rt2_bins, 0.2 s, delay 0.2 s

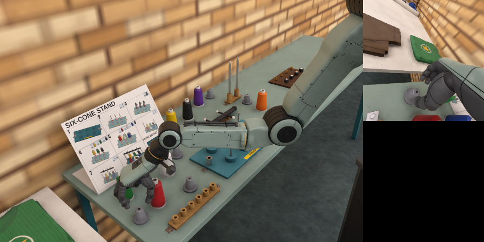R 275 647 908, 1 3 -100, 22 97 3, 50, tips 20 22 149, 31 91 150, 8 91 150, -13 48 80. Base. Camera -505 753 1667, 80 -29 -52, -38 -92 -7

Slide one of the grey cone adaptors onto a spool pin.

0 127 127 113 128 128 128 169 128 129 128 128 126 128 128 126 128 128 128 128 128 128 128
